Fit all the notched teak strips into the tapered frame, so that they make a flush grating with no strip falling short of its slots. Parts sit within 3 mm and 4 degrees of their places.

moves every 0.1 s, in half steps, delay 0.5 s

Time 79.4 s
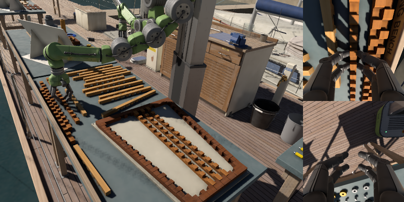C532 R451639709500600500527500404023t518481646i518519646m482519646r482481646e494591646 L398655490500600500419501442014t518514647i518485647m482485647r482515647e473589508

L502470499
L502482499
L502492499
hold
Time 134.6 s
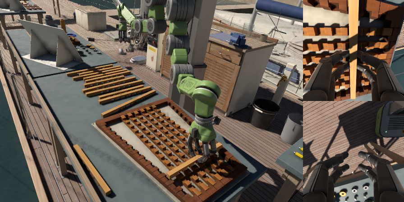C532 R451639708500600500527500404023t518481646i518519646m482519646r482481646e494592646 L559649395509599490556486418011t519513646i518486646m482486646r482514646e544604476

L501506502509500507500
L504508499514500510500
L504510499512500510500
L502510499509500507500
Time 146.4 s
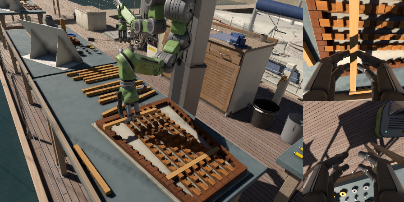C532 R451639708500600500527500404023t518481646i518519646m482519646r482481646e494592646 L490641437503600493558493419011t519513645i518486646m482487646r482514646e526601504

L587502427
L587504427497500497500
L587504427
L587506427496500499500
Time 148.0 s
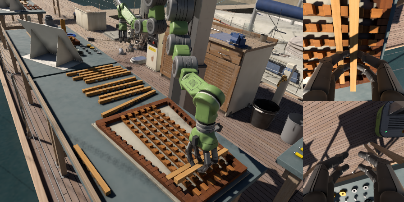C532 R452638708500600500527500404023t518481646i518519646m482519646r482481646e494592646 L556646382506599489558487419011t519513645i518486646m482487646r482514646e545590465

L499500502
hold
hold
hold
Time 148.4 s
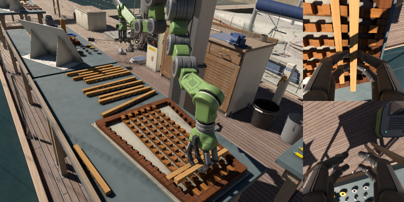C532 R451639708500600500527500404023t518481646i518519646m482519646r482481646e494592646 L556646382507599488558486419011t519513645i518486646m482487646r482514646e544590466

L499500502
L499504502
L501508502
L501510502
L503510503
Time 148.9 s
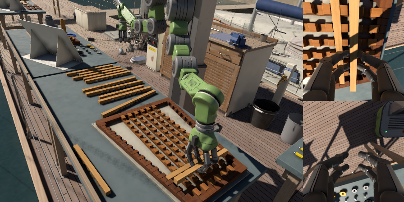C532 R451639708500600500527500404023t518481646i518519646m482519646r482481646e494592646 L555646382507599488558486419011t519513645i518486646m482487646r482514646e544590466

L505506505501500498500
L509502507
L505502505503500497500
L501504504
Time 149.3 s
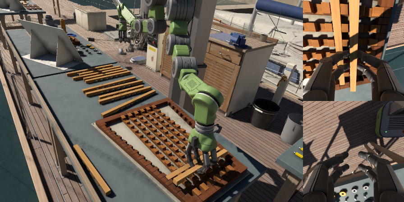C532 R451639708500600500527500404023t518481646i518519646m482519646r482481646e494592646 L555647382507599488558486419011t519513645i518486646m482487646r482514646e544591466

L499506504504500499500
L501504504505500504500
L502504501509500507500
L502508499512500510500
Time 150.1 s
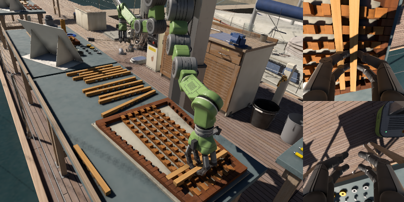C532 R451639708500600500527500404023t518481646i518519646m482519646r482481646e494592646 L556650383507599492557489419011t519514645i518486645m482487646r482514646e544591465

L501498502
hold
hold
Lt500477488i500534480m500535479r500466480
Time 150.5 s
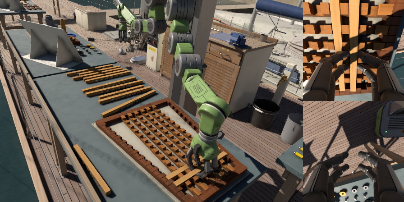C532 R452638708500600500527500404023t518481646i518519646m482519646r482481646e494592646 L556652382500600501558500418011t519513645i518486645m482487646r482514646e546585459

Lt500488495i500518492m500518492r500482492
L501500502t500501500i500501500m500501500r500499500
L502498501i500499500m500499500r500501500
L502496499t500501500i500499500m500498500r500501500
L502496499t500501500i500498500m500498500r500501500
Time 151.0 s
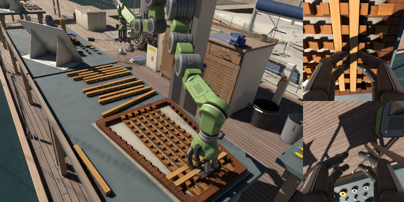C532 R451639708500600500527500404023t518481646i518519646m482519646r482481646e494592646 L556652382500600501558500418011t519513645i518486645m482487646r482514646e547585458

L502490501
L496472507i500500499
L483458516m500500499
L456462537t500501500i500499500m500498500r500501500
L431478561t500502500r500502500
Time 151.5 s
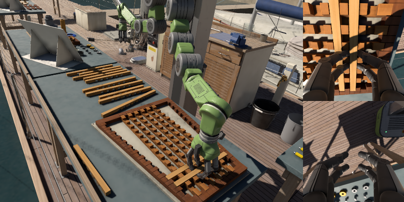C532 R451639708500600500527500404023t518481646i518519646m482519646r482481646e494592646 L556652382500600501558500418017t519516646i518483646m482484647r482516646e547584458

L415490574i500498501
L412492575r500502500
L412492575m500499500
L410494576t500501500
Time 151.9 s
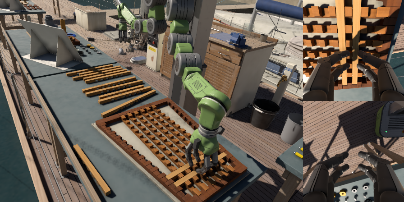C532 R452638708500600500527500404023t518481646i518519646m482519646r482481646e494592646 L554646384501600500558500418018t519517646i518483646m482483646r482517646e546584460

L405494579
L399494586
L396494589502498501500
L396496589
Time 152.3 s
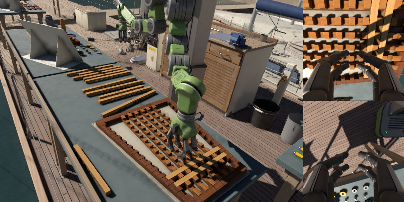C532 R451639708500600500527500404023t518481646i518519646m482519646r482481646e494592646 L537644399501600499558499418021t519519646i518481646m482481646r482519646e539592473

L396498589
L398498590
L399498592
L399498592
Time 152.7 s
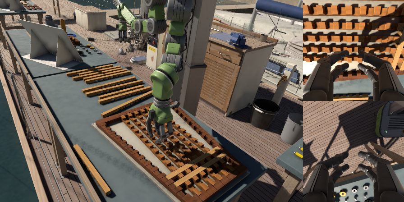C532 R451639708500600500527500404023t518481646i518519646m482519646r482481646e494592646 L519642413501600499558499418022t519519646i518481646m482481646r482519646e532597487

L400498594
L402498595e481504530
Re500502500 L406500598501498502500e486494529
L409500601e482496526
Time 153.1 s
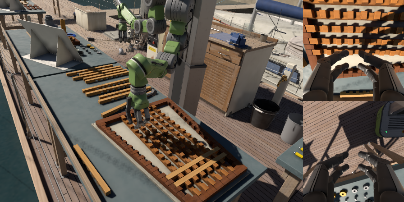C532 R451639708500600500527500404023t518481646i518519646m482519646r482481646e494592646 L495641434501600499558499419022t519519646i518481646m482481646r482519646e527600499

L418500608e482502526
L425500612e484498527
L431498618e484496527
L438500622e484502527
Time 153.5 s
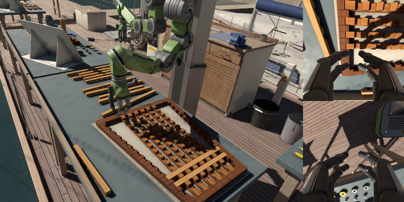C532 R451639708500600500527500404023t518481646i518519646m482519646r482481646e494592646 L474641453501600499559499419022t519519646i518481646m482481646r482519646e524601507

L448502625e486506527
L453500628e486500527
L459500632e484498527
L462500633e480500528
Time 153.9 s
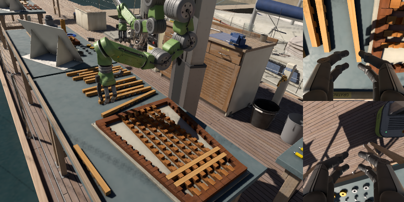C532 R451639708500600500527500404023t518481646i518519646m482519646r482481646e494592646 L457641476501600499559499419022t519519646i518481646m482481646r482519646e521600513

L467502632
L471502633504498501500
L474500634
L476502635
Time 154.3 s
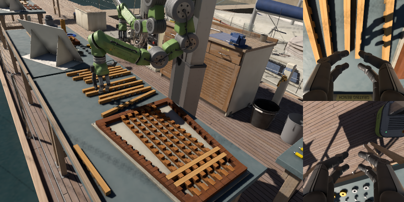C532 R451639708500600500527500404023t518481646i518519646m482519646r482481646e494592646 L446641502501600499559499419022t519519646i518481646m482481646r482519646e518600518

L476502635
L476502635
L476504635
L479504633
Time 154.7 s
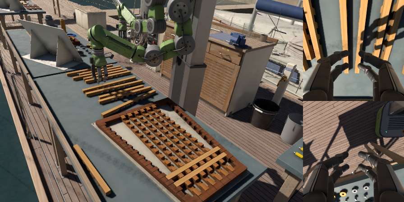C532 R451639708500600500527500404023t518481646i518519646m482519646r482481646e494592646 L439641530501600500560499420022t519519646i518481646m482481646r482519646e513601525

L478504635
L479506633
L479506625
L482504613501498502500
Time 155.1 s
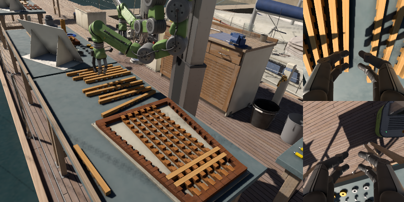C532 R451639708500600500527500404023t518481646i518519646m482519646r482481646e494592646 L434642558501600500560499420022t519519646i518481646m482481646r482519646e505601534

L487502590
L492500566
L497500534
hold
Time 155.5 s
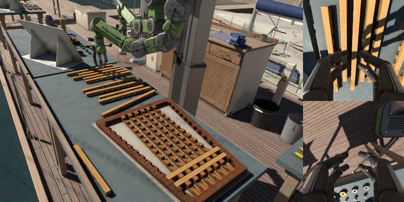C532 R451639709500600500527500404023t518481646i518519646m482519646r482481646e494592646 L429643585501600500560499420022t519519646i518481646m482481646r482519646e495599547

L502500499
L501498498
L497500497e493510504
L480504484e484504498
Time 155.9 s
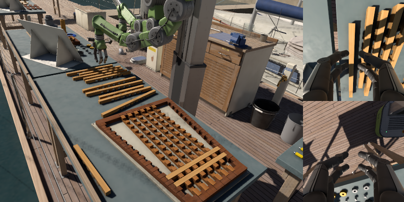C532 R451639709500600500527500404023t518481646i518519646m482519646r482481646e494592646 L426644603500600499561499421022t519519646i518481646m482481646r482519646e489593558

L461510468
L444514457
L436522448
L436524448
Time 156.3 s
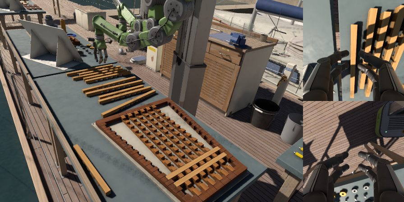C532 R451639708500600500527500404023t518481646i518519646m482519646r482481646e494592646 L426644603500600500561500420022t519519646i518481646m482481646r482519646e489593559

L446526456
L470528475
L490528491t500499500i500502500m500503500r500498500
L502520499t500496500i500505500m500505500r500496500
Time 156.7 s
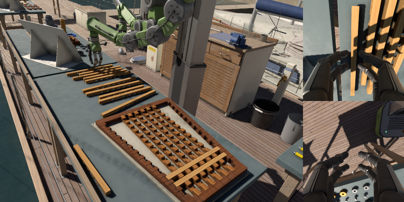C532 R451639709500600500527500404023t518481646i518519646m482519646r482481646e494593646 L416647597500600500561500421022t519519646i518481646m482481646r482519646e484592558

hold
Li500505500m500505500r500496500
Lt500501500i500501500m500501500r500495500
Lt500491497i500514494m500514494r500486495
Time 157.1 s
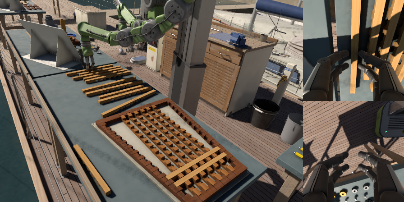C532 R451639708500600500527500404023t518481646i518519646m482519646r482481646e494593646 L407652589501600500561500421022t519519646i518481646m482481646r482519646e476587555

Lt500481491i500528485m500528485r500473486
L502488499t500473486i500537476m500538476r500463476
L502474499i500536477m500537477
L502460499t500475487i500536478m500536478r500464478
L503454497
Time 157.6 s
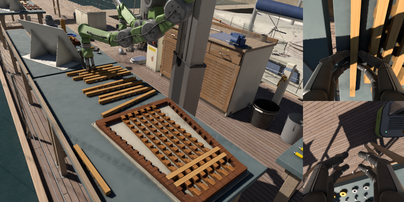C532 R451639708500600500527500404023t518481646i518519646m482519646r482481646e494593646 L407655589500600500561500421016t519517646i518485647m482485647r482516647e476588555

L502458499
L504470499
L504482499
hold
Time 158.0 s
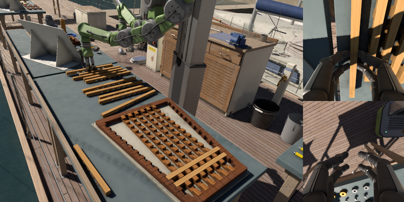C532 R451639709500600500527500404023t518481646i518519646m482519646r482481646e494593646 L406653589500600500561500420011t519514645i518487645m482486646r482514646e476588555

hold
hold
hold
hold
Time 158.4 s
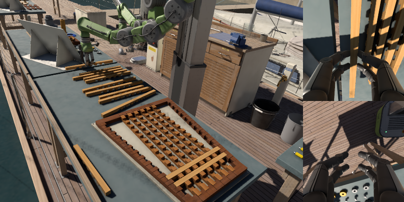C532 R451639708500600500527500404023t518481646i518519646m482519646r482481646e494593646 L406645589500600500561500421011t519514645i518487645m482486646r482514646e476587555

L505496495
hold
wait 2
L511496476
L522494450
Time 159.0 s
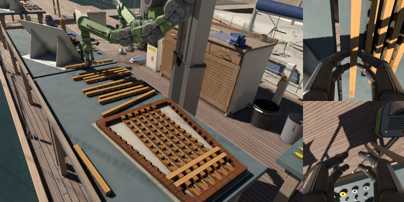C532 R451639708500600500527500404023t518481646i518519646m482519646r482481646e494593646 L407645589500600500561500420011t519514645i518487646m482486646r482514646e476586555

L534494422499500498500
L541490406
L545490394
L545492394499500498500
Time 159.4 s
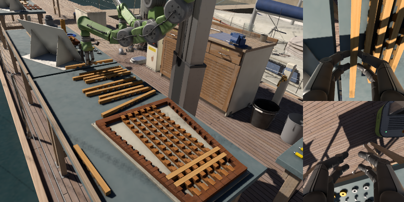C532 R451639708500600500527500404023t518481646i518519646m482519646r482481646e494593646 L407644589500600500561500420011t519514645i518487646m482486646r482514646e476587555

L544494396497500497500
L544494396
L544496396497500497500
L545496394
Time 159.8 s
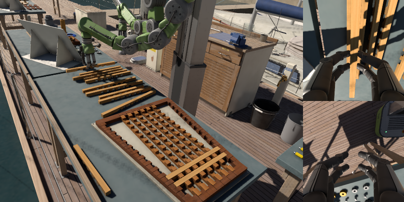C532 R451639708500600500527500404023t518481646i518519646m482519646r482481646e494593646 L414643572500600500561500421011t519514645i518487645m482486646r482514646e483595547

L545496394497500497500
L545496394495500496500
L545498394
L544500396
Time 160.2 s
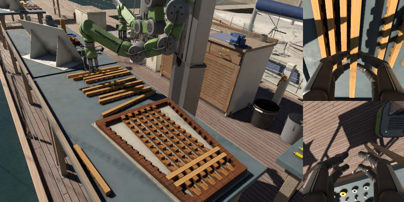C532 R451639709500600500527500404023t518481646i518519646m482519646r482481646e494593646 L422642551501600499561499421011t519514645i518487645m482486646r482514646e493601536

L544500396
L545500394497502497500
L546500395
L548500395496500499500
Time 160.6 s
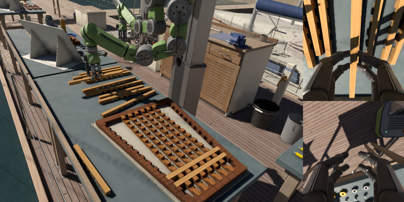C532 R451639708500600500527500404023t518481646i518519646m482519646r482481646e494593646 L430641532502600497561497421011t519514645i518487646m482486646r482514646e502602527

L548500397496500499500
L550500398497500497500
L554502399497500497500
L555500401
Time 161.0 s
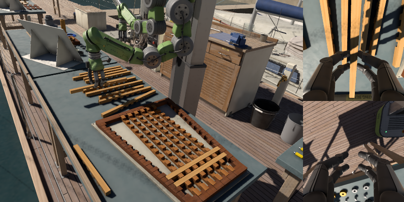C532 R451639708500600500527500404023t518481646i518519646m482519646r482481646e494593646 L440641508503600496560495420011t519514645i518487645m482486646r482514646e510602521

L557500402496500499500
L560500405
L567502409497500497500
L573502412497500497500
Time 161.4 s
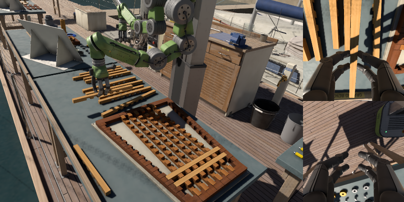C532 R451639708500600500527500404023t518481646i518519646m482519646r482481646e494593646 L450641486504600495560494420011t519514645i518487645m482486646r482514646e516602516

L576504415
L581504421496500499500
L585504426
L590502432497500497500
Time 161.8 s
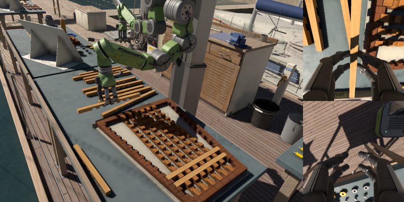C532 R451639708500600500527500404023t518481646i518519646m482519646r482481646e494593646 L462641466504600494560492420011t519514645i518487645m482486646r482514646e520602512

L595504437497500497500
L597506442t500475486r500465479
L600506449497500497500
L600506454
